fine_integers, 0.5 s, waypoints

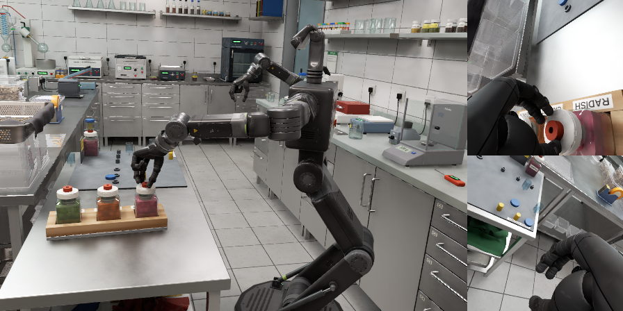R 397 -336 304, 0 0 -100, 97 25 0, 30, tips 15 25 125, 24 69 126, 6 69 125, -10 40 66, -21 39 60. L 422 605 150, 15 25 -96, -90 43 -3, 31, tips 15 -25 125, 24 -72 125, 6 -69 125, -10 -41 65, -22 -40 58. Base. Camera -187 1714 585, 27 -93 -26, -95 -29 5
39709,-33649,30372,19265,24793,10,2974,1482,2458,12456,2398,6928,12567,587,6937,12533,-995,3995,6595,-2126,3889,5983,42160,60498,14983,-15324,24270,1934,3064,1511,-2474,12471,2398,-7223,12512,601,-6852,12540,-979,-4065,6453,-2154,-3958,5834,0,0,0

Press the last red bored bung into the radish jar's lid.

39707,-33657,30368,19272,24800,0,3014,1503,2426,12502,2403,6944,12571,585,6953,12539,-1030,4076,6526,-2097,3892,5987,42163,60519,15975,-15321,24268,1942,4156,1512,-1926,12471,2388,-7591,12511,601,-7503,12540,-979,-4065,6653,-2129,-3955,5862,16,-5,2
